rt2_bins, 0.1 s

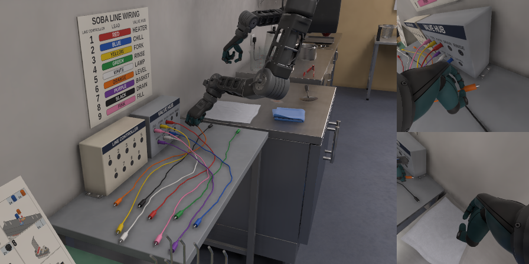R 335 -258 265, -21 1 -98, 98 0 -21, 4, tips 17 33 106, 18 61 108, 6 43 74, -10 40 66. L 455 77 48, 14 -25 -96, -60 -79 12, 0, tips 17 -37 105, 21 -53 108, 7 -45 63, -11 -43 56. Base. Camera 83 1600 672, 21 -90 -39, -97 -23 0

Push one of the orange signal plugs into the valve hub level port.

0 128 128 128 128 128 128 243 128 128 128 128 128 128 128 128 128 128 128 128 126 138 127 127 131 146 255 128 128 128 128 128 128 128 128 128 128 128 128 128 128 128
